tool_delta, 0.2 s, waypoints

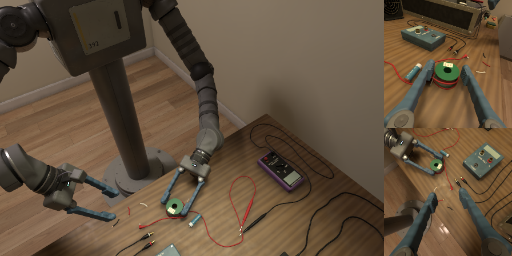R -227 641 293, 59 81 4, 6 0 -100, 50. L -63 768 348, -48 31 -82, -86 0 51, 61. Camera 798, -1 75 66, 100 1 0

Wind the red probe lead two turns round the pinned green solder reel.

R500500500 L504500499500497500501
